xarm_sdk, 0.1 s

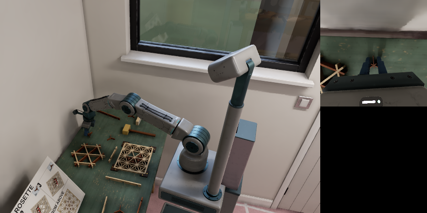R 786 -95 870, 20 6 -98, 27 -96 -1, 20. Base. Camera -64 968 2064, 25 -76 -59, -94 -35 5
arm.set_servo_cartesian([785.5, -95.3, 870.4, -179.6, -11.9, 15.6])
arm.set_gripper_position(157)
base.move(0.0, 0.0, 0.0)

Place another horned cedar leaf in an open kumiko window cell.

arm.set_servo_cartesian([785.5, -95.3, 870.4, -179.6, -11.9, 15.1])
arm.set_gripper_position(2)
